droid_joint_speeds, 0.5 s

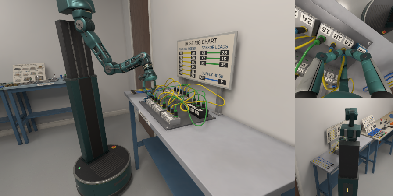R joints -24 23 88 -31 -85 -130, 532 140 958, 2 1 -100, -87 49 -1, 10, tips 0 -13 153, 11 7 153, -11 6 153. Torso joints 789. Base. Camera 1156 -603 1230, -63 71 -30, 76 65 -6

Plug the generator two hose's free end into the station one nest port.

[0.00, -0.02, 0.02, 0.00, 0.00, 0.00, 1.00, 0.000, 0.007, -0.002, -0.005, -0.001, -0.002, 0.006, -0.003, -0.003, 0.000, 0.000, 0.000, 0.000]
